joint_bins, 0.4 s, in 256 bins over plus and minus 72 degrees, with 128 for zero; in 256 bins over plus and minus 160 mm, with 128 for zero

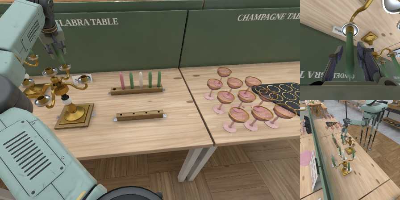R joints -39 110 84 54 96 79 144, 974 155 1063, 51 17 -84, -32 95 0, 40. Torso joints 621. Base. Camera 232 -30 1353, 67 -26 -70, -36 -93 0

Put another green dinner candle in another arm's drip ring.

122 130 126 139 127 130 122 86 128 128 128 128
